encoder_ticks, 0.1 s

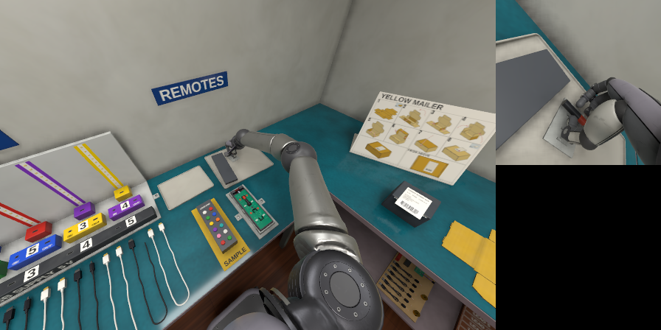R joints 92 44 57 52 -75 -27 10, 667 -344 8, 5 1 -100, 100 -4 5, 9, tips 14 24 90, 15 55 92, 5 36 62, -8 34 56. Torso joints 719. Base. Head -36 47. Camera 116 -49 592, 55 -40 -73, -59 -81 0
3100,2554,2693,2642,1200,1738,2162,9,14,24,90,15,55,92,5,36,62,-8,34,56,719,0,0,2048,1638,2580

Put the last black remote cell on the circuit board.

3100,2554,2693,2642,1200,1738,2162,2,14,28,90,15,50,92,5,36,62,-8,34,55,719,0,0,2048,1638,2580
